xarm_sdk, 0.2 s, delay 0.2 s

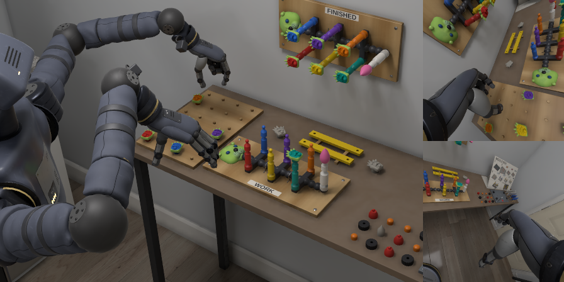R 433 -88 324, 0 0 -100, 100 0 0, 96, tips 15 -12 123, 21 106 124, 4 106 125, -13 107 122, -28 104 102. L 516 472 165, -2 -1 -100, -100 -6 2, 28, tips 15 -17 125, 15 -76 125, 6 -44 74, -10 -41 66, -21 -39 59. Base. Camera 485 -1261 1205, 1 81 -58, 100 -5 -7
right.set_servo_cartesian([432.6, -88.0, 324.4, -180.0, 0.0, 90.0])
right.set_gripper_position(850)
right.move_thumb(14.9, -12.0, 123.1)
right.move_index(21.1, 105.6, 124.2)
right.move_middle(3.9, 106.3, 125.3)
right.move_ring(-12.6, 106.7, 121.6)
right.move_little(-28.2, 104.4, 102.2)
left.set_servo_cartesian([515.7, 472.0, 165.3, 179.1, -0.6, -86.3])
left.set_gripper_position(246)
left.move_thumb(14.9, -17.1, 124.6)
left.move_index(15.1, -76.4, 125.3)
left.move_middle(6.3, -43.5, 74.1)
left.move_ring(-9.5, -40.5, 66.2)
left.move_little(-21.3, -38.6, 59.2)
base.move(0.0, 0.0, 0.0)

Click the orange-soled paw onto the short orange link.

right.set_servo_cartesian([432.5, -88.2, 324.3, -180.0, 0.0, 90.0])
left.set_servo_cartesian([481.2, 559.9, 149.0, 179.7, 0.1, -97.5])
left.set_gripper_position(247)
left.move_thumb(14.9, -16.3, 124.5)
left.move_middle(6.3, -43.4, 74.6)
left.move_ring(-9.6, -40.6, 66.4)
left.move_little(-21.2, -38.4, 59.3)
